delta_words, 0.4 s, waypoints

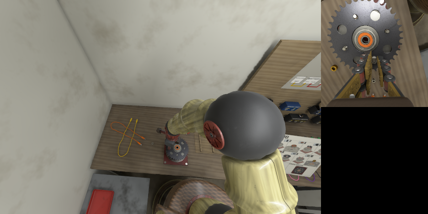R 64 840 268, 0 100 -1, -41 -1 -91, 11. Base. Camera 975, 0 82 57, 100 0 0

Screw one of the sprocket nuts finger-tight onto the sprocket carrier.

R left 1 up 1 away 1 ccw 44 open 15 B500500500
